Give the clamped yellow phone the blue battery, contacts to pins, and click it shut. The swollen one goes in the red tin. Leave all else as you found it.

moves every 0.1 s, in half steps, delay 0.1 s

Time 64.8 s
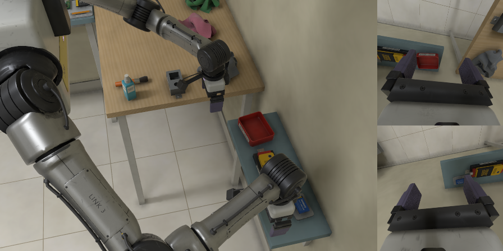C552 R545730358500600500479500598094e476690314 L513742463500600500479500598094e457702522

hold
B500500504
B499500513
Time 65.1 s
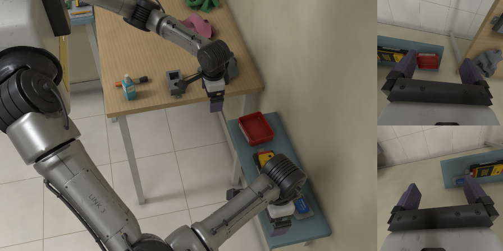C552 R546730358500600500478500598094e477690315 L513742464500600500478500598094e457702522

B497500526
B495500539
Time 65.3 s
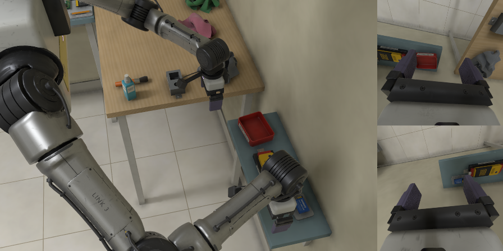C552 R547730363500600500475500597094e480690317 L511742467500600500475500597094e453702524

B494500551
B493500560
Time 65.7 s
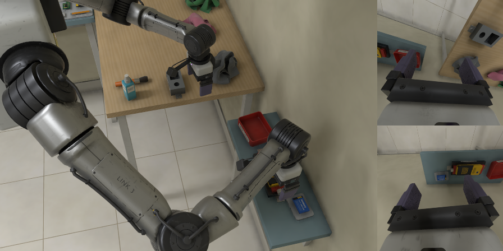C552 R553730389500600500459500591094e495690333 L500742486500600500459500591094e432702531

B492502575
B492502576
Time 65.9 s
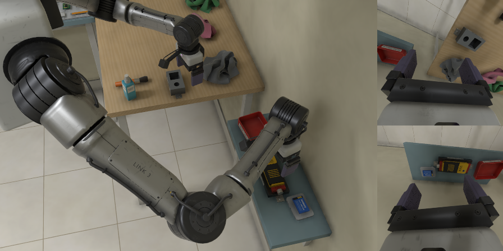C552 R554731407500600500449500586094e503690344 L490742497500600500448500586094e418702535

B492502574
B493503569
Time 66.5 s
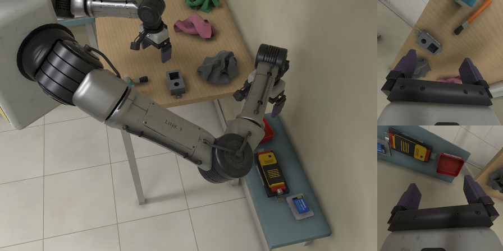C552 R549731451500600500427500568094e517690376 L462742520500600500427500568094e383702536

B498501518
hold
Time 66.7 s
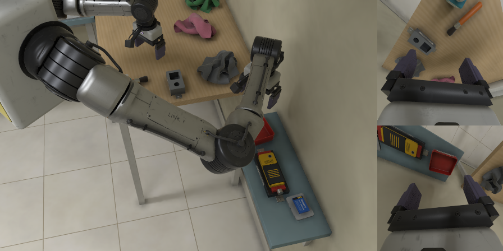C552 R547731456500600500425500566094e518690380 L459742522500600500425500566094e379702535

hold
hold
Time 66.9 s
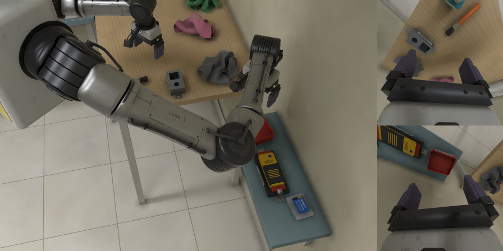C552 R548730456500600500425500566094e518690380 L459742522500600500425500566094e379702535

hold
hold
R505508484500490500470
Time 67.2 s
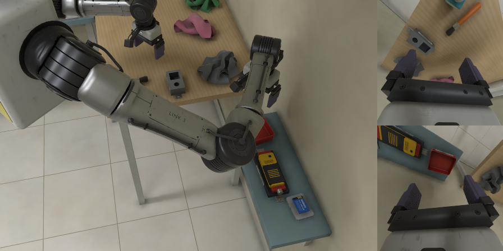C552 R547730456500600500425500566094e518690380 L459742522500600500425500566094e379702535

R510518467500480500500
R518530444500468500500
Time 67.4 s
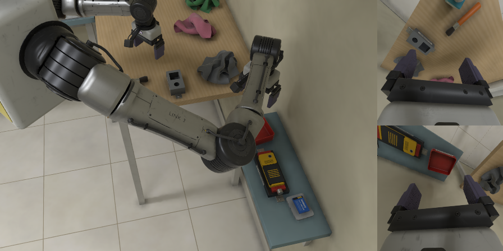C552 R549732453500600500420500560094e518690377 L459742522500600500425500566094e379702535

R523540427500458500500
R527546415500450500500
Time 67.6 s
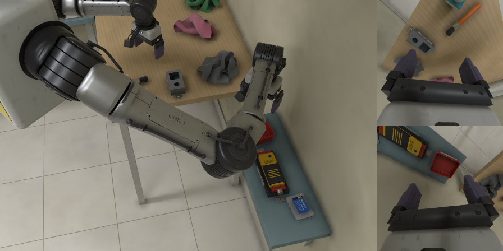C552 R551737445500600500412500547094e517688371 L459742522500600500425500566094e379702535

R530550410500448500500
R529554409500446500500
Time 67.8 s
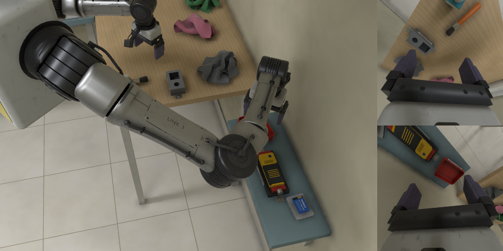C552 R554742435500600500404500529081e517685364 L459742522500600500425500566094e379702535

R528558411500446500500
R528560417500450500500
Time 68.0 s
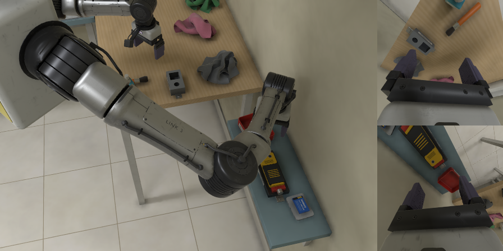C552 R556747428500600500401500514067e516683358 L459742522500600500425500566094e379702535

R524558425500456500500
R518552439500464500500
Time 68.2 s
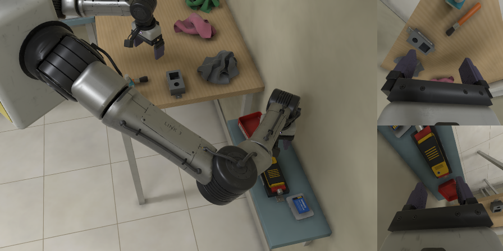C552 R560755417500600500400500492064e515682355 L459742522500600500425500566094e379702535

R515544455500472500500
R510530472499482498500
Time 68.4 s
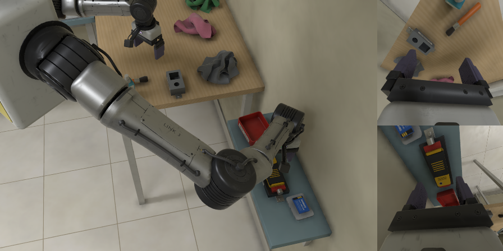C552 R561759413499600500401499483064e514682354 L459742522500600500425500566094e379702535

R506518486499490498500
R502508493500496500500
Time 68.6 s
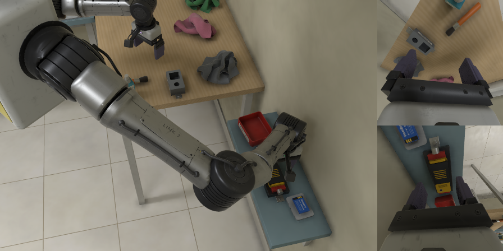C552 R562762411500600500403500478064e514682354 L459742522500600500425500566094e379702535

hold
hold
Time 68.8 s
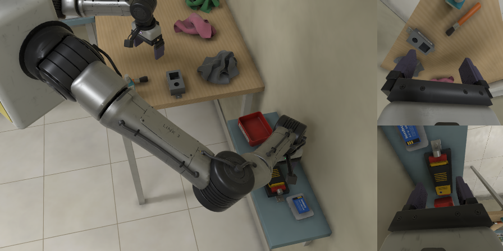C552 R562762410500600500403500477064e514682354 L459742522500600500425500566094e379702535

hold
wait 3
R499512504
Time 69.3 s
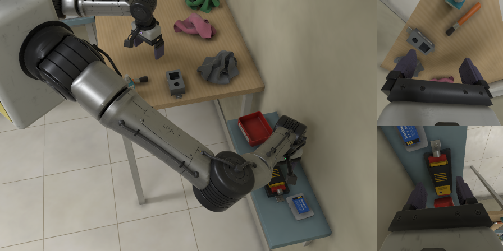C552 R562762410500600500403500477064e514682354 L459742522500600500425500566094e379702535

R499528511500502500500
R497544516
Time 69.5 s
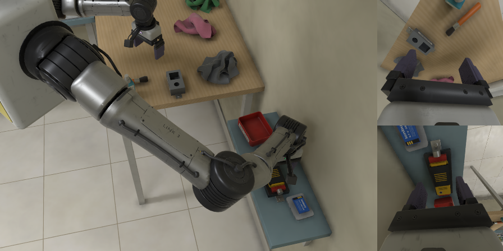C552 R562765411500600500403500477064e513685355 L459742522500600500425500566094e379702535

R495552518500502500500
R498550513
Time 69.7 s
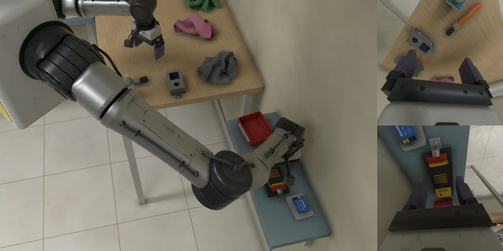C552 R562771413499600500402499478064e512689359 L459742522500600500425500566094e379702535

R498544507499502498500
R501530502
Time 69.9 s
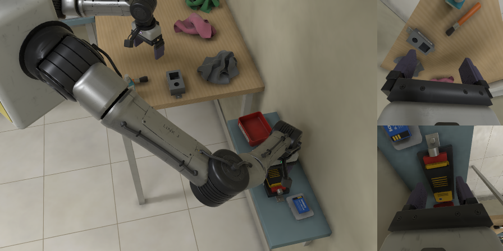C552 R562776414500600500402500478064e512692362 L459742522500600500425500566094e379702535

R500518500
R500508500
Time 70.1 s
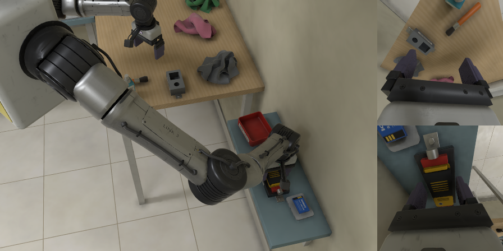C552 R562777414500600500402500479064e511693363 L459742522500600500425500566094e379702535

hold
hold
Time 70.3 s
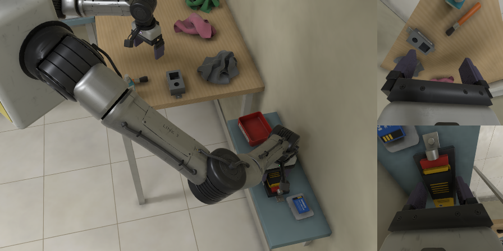C552 R562778414500600500402500479064e511693363 L459742522500600500425500566094e379702535

hold
R502500499500500500460
R500500500500500500460
R500500500500500500460
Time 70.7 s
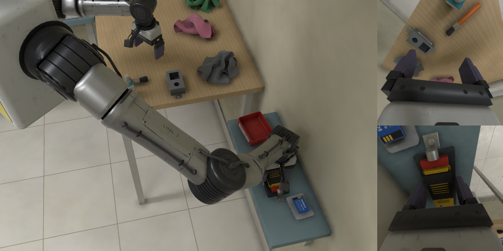C552 R562778414500600500402500479064e511693363 L459742522500600500425500566094e379702535

hold
hold
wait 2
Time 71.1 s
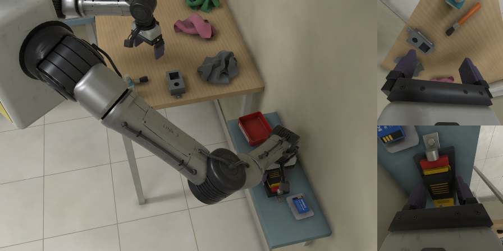C552 R562778414500600500402500479064e511693363 L459742522500600500425500566094e379702535

hold
R500500500500500500460
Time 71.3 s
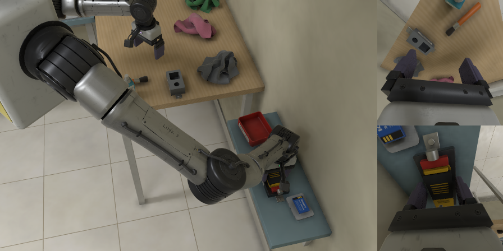C552 R562778414500600500402500479053e511693363 L459742522500600500425500566094e379702535

R500500500500500500460
R500500500500500500490
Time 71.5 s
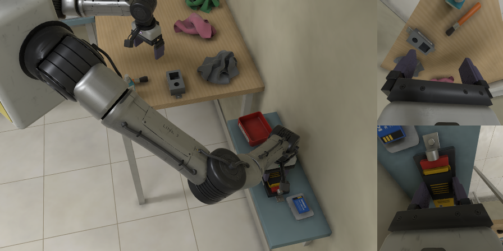C552 R562778414500600500402500479049e511693363 L459742522500600500425500566094e379702535

R500500500500500500490
R500490500500500500490
R500474500
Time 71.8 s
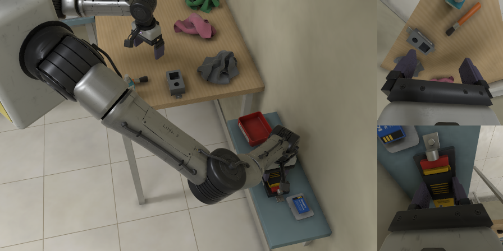C552 R562778414500600500402500479049e511693363 L459742522500600500425500566094e379702535

R496464482
R492468454
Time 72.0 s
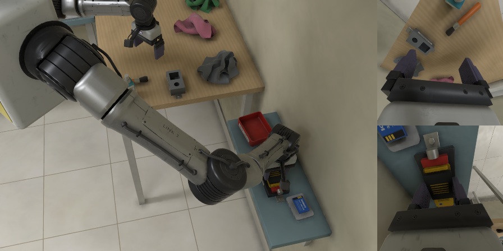C552 R562774414500600500402500479049e512690359 L459742522500600500425500566094e379702535

R486478425
R484490404
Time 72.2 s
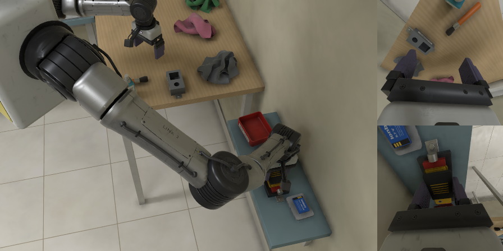C552 R560771405501600499402500479049e511685352 L459742522500600500425500566094e379702535

R483502401503500501500
R483512409
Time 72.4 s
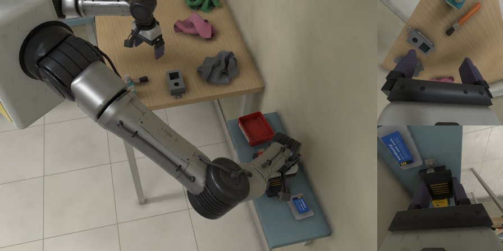C552 R558771394500600500402500479049e510680345 L459742522500600500425500566094e379702535

R486526431
R492542463
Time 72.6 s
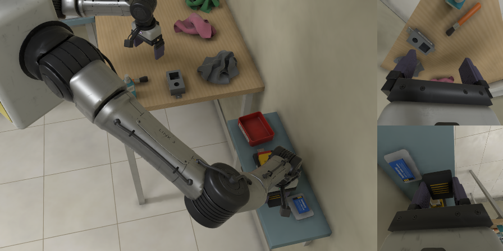C552 R557773386500600501402500479049e509677342 L459742522500600500425500566094e379702535

R496548487
R499546498
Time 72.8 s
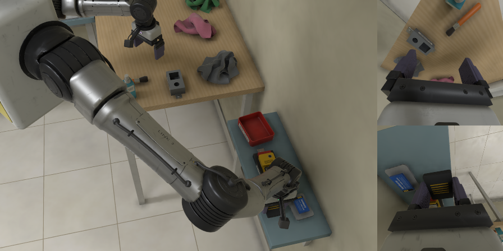C552 R556778384500600501402500479049e508681343 L459742522500600500425500566094e379702535

R502536499
R500526500
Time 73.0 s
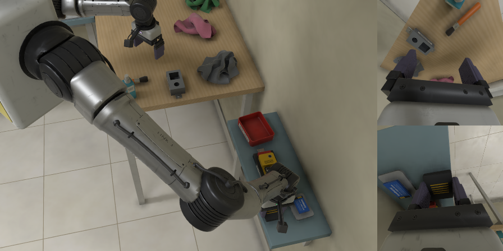C552 R556782384500600501402500479049e507685345 L459742522500600500425500566094e379702535

R498516501
R500506500
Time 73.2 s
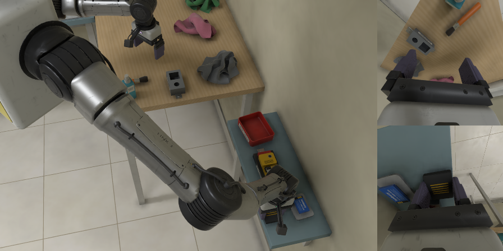C552 R556785384500600501402500479049e506686346 L459742522500600500425500566094e379702535

hold
hold
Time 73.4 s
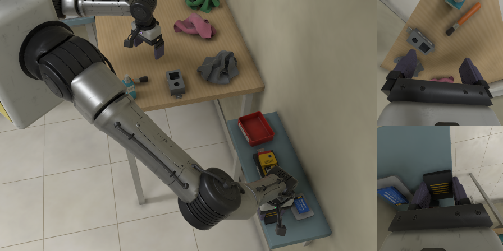C552 R556785384500600500402500479049e506686346 L459742522500600500425500566094e379702535

R500500500500500500510
hold
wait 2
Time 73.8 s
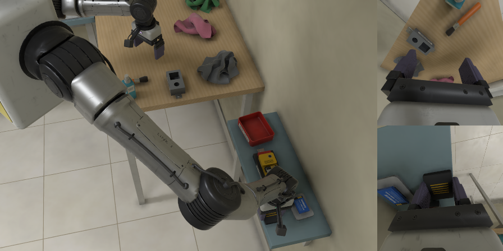C552 R556785384500600500402500479050e506686346 L459742522500600500425500566094e379702535

hold
hold
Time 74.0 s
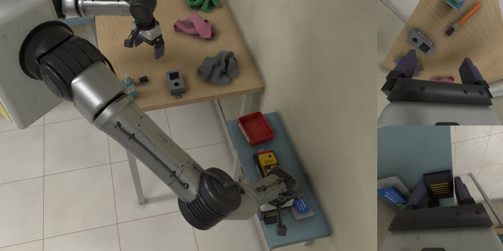C552 R556785384500600500402500479059e506686346 L459742522500600500425500566094e379702535

R500492500
R500478500
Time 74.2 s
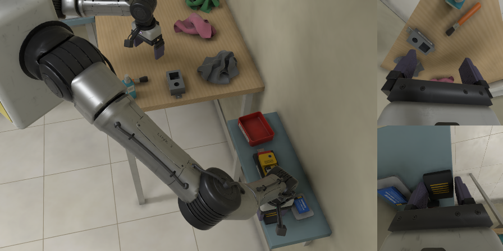C552 R556784384500600500402500479059e507686346 L459742522500600500425500566094e379702535

R501460502
R501444504498500501500
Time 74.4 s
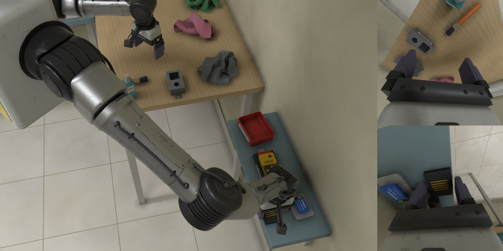C552 R556779384500600500402500479059e507682344 L459742522500600500425500566094e379702535

R505446522491500499500
R512458549482500497500
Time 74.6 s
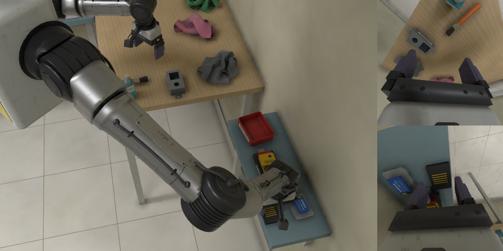C552 R557774386501600497402500479059e509678343 L459742521500600500425500566094e379702535

R515476573475500495500
R519488584470500493500
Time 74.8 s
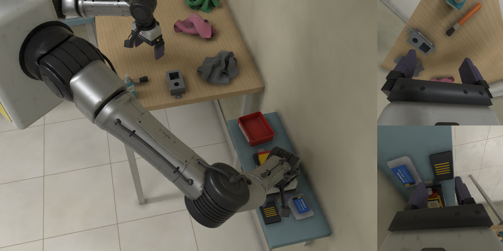C552 R558771393502599489402500479059e511681348 L459742522500600500425500566094e379702535

R520496582468500493500
R520498575471500495500
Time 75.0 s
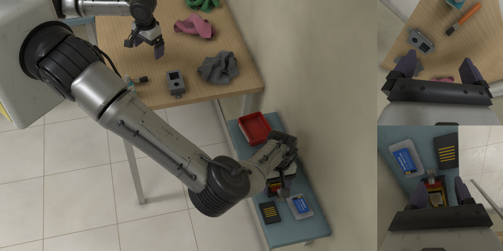C552 R560771402505597477402500479059e512687357 L459742522500600500425500566094e379702535

R514510556479500494500
R507526534488500495500
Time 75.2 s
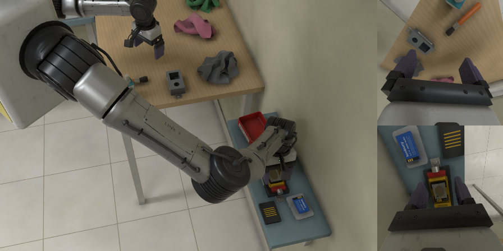C552 R562771409507595469402500479059e513692366 L459742522500600500425500566094e379702535

R502532512
R501524502
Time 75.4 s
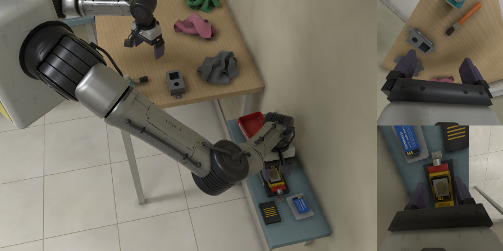C552 R562775411507594467402500479059e513694370 L459742522500600500425500566094e379702535

R500514500500500500500
hold
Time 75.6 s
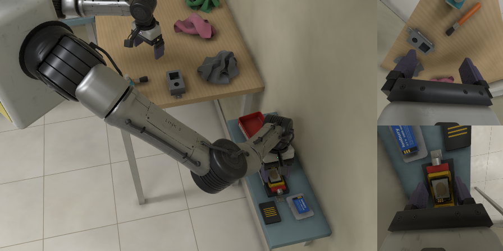C552 R563776410507594467402500479059e512695371 L459742522500600500425500566094e379702535

hold
hold
hold
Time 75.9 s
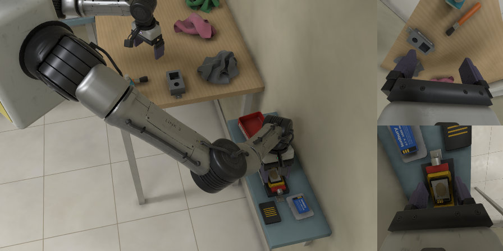C552 R562777411507594467402500479059e512695371 L459742522500600500425500566094e379702535

R500500500500500500470
hold
hold
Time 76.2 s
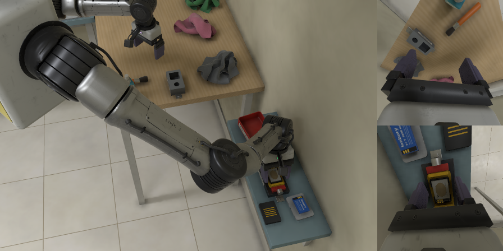C552 R562777411507594467402500479056e512695371 L459742522500600500425500566094e379702535

hold
hold
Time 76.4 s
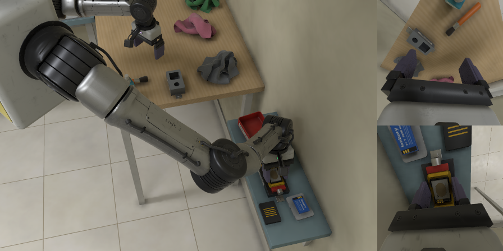C552 R562777411507594467402500479038e512695371 L459742522500600500425500566094e379702535

hold
hold
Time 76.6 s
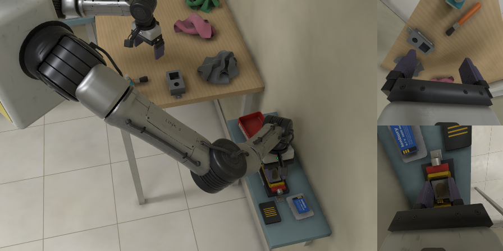C552 R562777411507594467402500479033e512695371 L459742522500600500425500566094e379702535

hold
R500490500500500500494
R501474502
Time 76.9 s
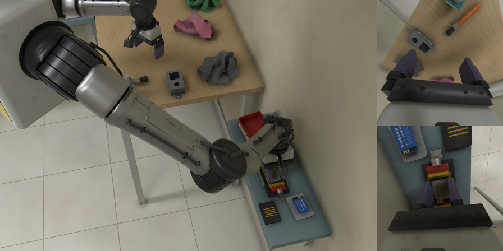C552 R562776411507594467402500479033e513695370 L459742522500600500425500566094e379702535

R497464518500498500500
R490468547
